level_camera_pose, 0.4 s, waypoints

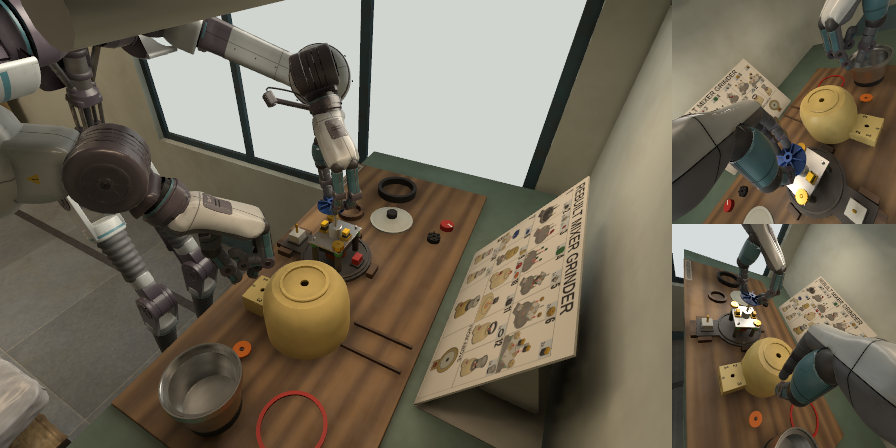R -156 432 427, -1 100 0, 96 1 27, 0, tips 21 45 153, 24 72 155, 9 54 93. L -10 438 643, -1 100 1, -49 -1 87, 31, tips 21 -31 153, 33 -84 155, 9 -82 153. Base. Camera 629, -1 62 78, 100 2 0
R461608357499600500596501527000t500500500i500500500m500500500 L498610411499600501451499587031t500500500i500500500m500500500 B500500500

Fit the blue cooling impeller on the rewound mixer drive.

R461608357500600500596500527000 L499610411499600498451501587017t501495499i500505499m501502500
